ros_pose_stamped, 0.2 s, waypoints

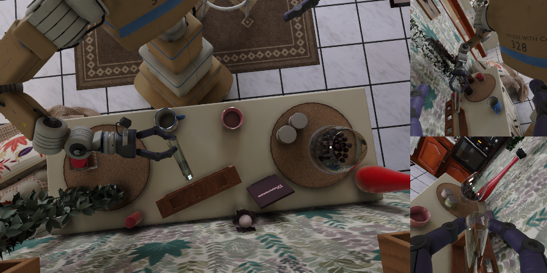R 366 -319 322, 71 65 -25, 65 -49 58, 23, tips 0 -22 145, 0 17 146. L 351 57 569, -49 -82 -29, -71 57 -41, 126, tips 0 75 146, 0 -74 147. Camera 479 -297 1104, -8 7 -99, 74 68 -1
right_pose: {position: {x: 0.3661, y: -0.3189, z: 0.3224}, orientation: {x: -0.608, y: -0.505, z: -0.612, w: 0.030}}
right_gripper: {position: 0.0229}
right_thumb: {thumb_x: 0.0000, thumb_y: -0.0222, thumb_z: 0.1451}
right_index: {index_x: 0.0000, index_y: 0.0173, index_z: 0.1458}
left_pose: {position: {x: 0.3514, y: 0.0568, z: 0.5689}, orientation: {x: 0.234, y: -0.769, z: 0.401, w: 0.440}}
left_gripper: {position: 0.1261}
left_thumb: {thumb_x: 0.0000, thumb_y: 0.0745, thumb_z: 0.1460}
left_index: {index_x: 0.0000, index_y: -0.0741, index_z: 0.1465}

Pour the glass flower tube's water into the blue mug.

right_pose: {position: {x: 0.3436, y: -0.3118, z: 0.2936}, orientation: {x: -0.563, y: -0.569, z: -0.599, w: 0.000}}
right_gripper: {position: 0.0080}
right_thumb: {thumb_x: 0.0000, thumb_y: 0.0015, thumb_z: 0.1353}
right_index: {index_x: 0.0000, index_y: -0.0166, index_z: 0.1279}
left_pose: {position: {x: 0.3514, y: 0.0569, z: 0.5693}, orientation: {x: 0.234, y: -0.768, z: 0.401, w: 0.441}}
